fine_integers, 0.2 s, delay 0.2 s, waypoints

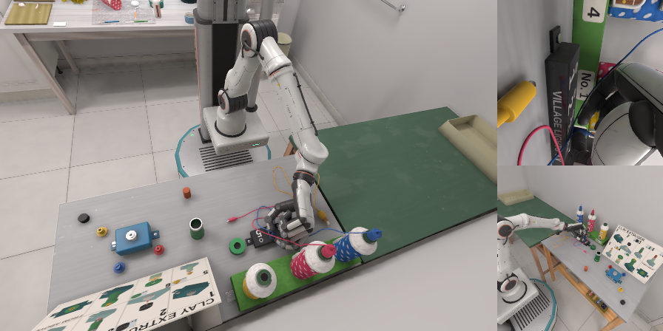R 718 -88 31, 17 -84 -51, 99 14 10, 3, tips 24 49 155, 26 84 155, 9 62 96, -14 59 86, -31 56 79. Base. Camera 860 -307 698, -50 30 -81, 34 93 13
71773,-8801,3110,14905,16167,-7337,311,2403,4870,15478,2590,8391,15535,935,6231,9588,-1396,5879,8574,-3053,5630,7852,0,0,0

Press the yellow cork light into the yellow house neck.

71430,-7445,4288,14915,16144,-7393,2483,2403,3270,15678,2390,9791,15635,911,6167,10582,-1395,5674,9408,-3040,5555,8501,-20,30,3
